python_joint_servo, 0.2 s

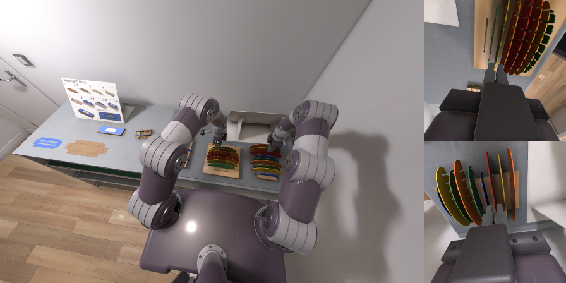R joints 12 56 8 87 0 29 -102, 501 -283 113, -1 1 -100, 100 0 -1, 10. L joints -20 41 30 78 0 30 -71, 472 43 130, 0 0 -100, -100 1 0, 8. Torso joints 890. Base. Camera 13 8 872, 54 8 -84, 15 -99 0
right.servo_j([0.209, 0.985, 0.134, 1.521, 0.003, 0.512, -1.783])
right.gripper.move(0.010)
left.servo_j([-0.342, 0.723, 0.522, 1.365, -0.006, 0.525, -1.237])
left.gripper.move(0.008)
torso.move(0.890)
base.move(0.000, 0.000, 0.000)

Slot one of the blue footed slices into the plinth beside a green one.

right.servo_j([0.210, 0.985, 0.134, 1.521, 0.003, 0.511, -1.782])
left.servo_j([-0.243, 0.633, 0.583, 1.480, -0.013, 0.446, -1.328])
left.gripper.move(0.009)
